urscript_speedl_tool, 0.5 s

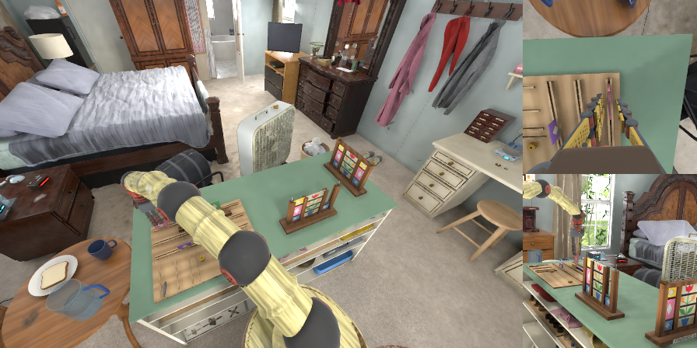R -519 859 566, 0 100 0, -40 -1 91, 24. Base. Camera 953, 0 69 72, 100 -1 0

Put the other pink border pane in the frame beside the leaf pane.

speedl(in_tool([0.000, 0.000, 0.001, 0.00, 0.00, 0.00]), a=5)
rq_move(253)
set_base([0.000, 0.000, 0.000])
